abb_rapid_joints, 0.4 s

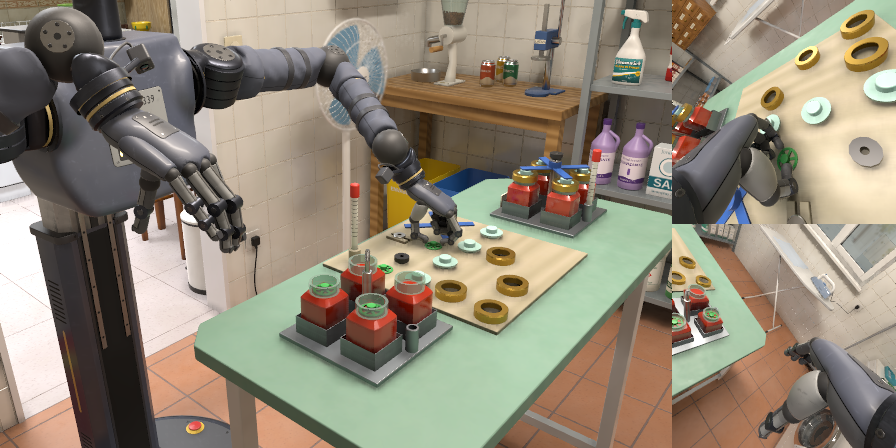R joints 78 59 -48 120 -103 91 -145, 490 -225 287, 1 0 -100, 94 34 0, 96, tips 15 -12 123, 21 106 124, 4 106 125, -13 107 122, -28 104 102. L joints 65 85 -91 115 39 -47 68, 469 427 12, 0 0 -100, -97 -26 0, 12, tips 18 -28 107, 18 -66 108, 7 -43 74, -10 -40 66, -21 -39 59. Torso joints 689. Base. Camera 990 -634 557, -54 74 -39, 81 59 -1
T_ROB_R: MoveAbsJ [77.6,58.9,-48.2,120.1,-103.2,90.6,-144.7], vmax, fine, tool0;
T_ROB_R: g_MoveTo 96.0;
T_ROB_R: Set_thumb [14.9,-12.0,123.1];
T_ROB_R: Set_index [21.1,105.6,124.2];
T_ROB_R: Set_middle [3.9,106.3,125.3];
T_ROB_R: Set_ring [-12.5,106.7,121.6];
T_ROB_R: Set_little [-28.2,104.4,102.2];
T_ROB_L: MoveAbsJ [65.3,85.1,-91.2,115.0,39.3,-47.2,68.4], vmax, fine, tool0;
T_ROB_L: g_MoveTo 11.9;
T_ROB_L: Set_thumb [17.7,-27.7,106.9];
T_ROB_L: Set_index [17.5,-66.0,108.0];
T_ROB_L: Set_middle [6.7,-43.2,74.0];
T_ROB_L: Set_ring [-9.7,-40.2,66.1];
T_ROB_L: Set_little [-21.1,-39.3,59.3];
Set_torso [689.2];
Set_base [0.0,0.0,0.0];

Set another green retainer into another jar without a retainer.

T_ROB_R: MoveAbsJ [77.6,58.8,-48.2,120.1,-103.2,90.6,-144.7], vmax, fine, tool0;
T_ROB_L: MoveAbsJ [64.6,84.6,-91.4,114.4,38.4,-46.6,69.2], vmax, fine, tool0;
T_ROB_L: g_MoveTo 3.4;
T_ROB_L: Set_thumb [17.7,-32.7,106.9];
T_ROB_L: Set_index [18.8,-58.1,108.1];
T_ROB_L: Set_middle [6.7,-43.2,74.1];
T_ROB_L: Set_ring [-9.8,-40.4,66.4];
T_ROB_L: Set_little [-21.0,-39.5,59.7];
